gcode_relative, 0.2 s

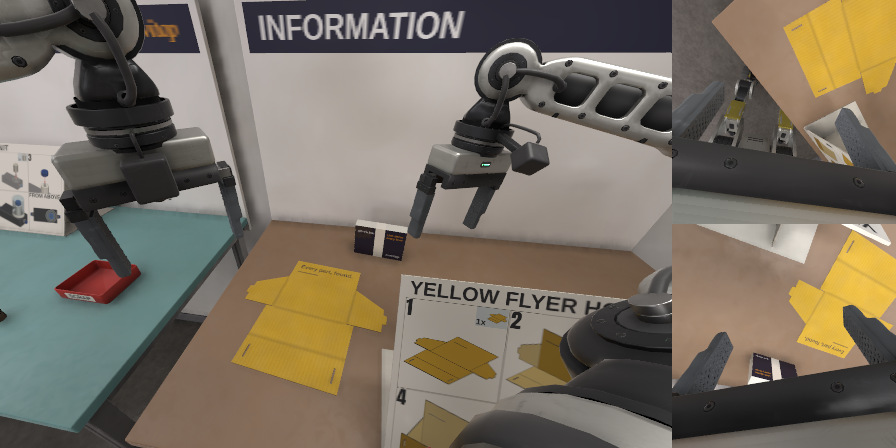R 288 -378 291, 2 13 -99, 19 97 13, 110. L 402 -28 332, 0 0 -100, 0 -100 0, 110. Base. Camera 113 -49 515, 69 -46 -56, -56 -83 0

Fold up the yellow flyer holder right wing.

T1 G91 G1 X18.3 Y3.2 Z-21.3 A4.1 B1.1 C-6.7 S110.0
